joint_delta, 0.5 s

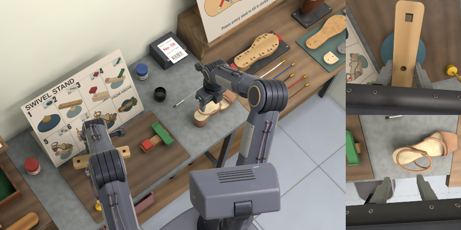R joints 24 27 0 97 -24 50 -10, 439 -405 980, 0 0 -100, 0 -100 0, 52. L joints -32 63 -21 78 0 48 88, 537 20 905, 0 -1 -100, -92 39 0, 40. Torso joints 589. Base. Camera -161 325 2590, 35 -32 -88, -62 -78 4

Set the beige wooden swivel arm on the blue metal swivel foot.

L506503500494495500488461 B500500500
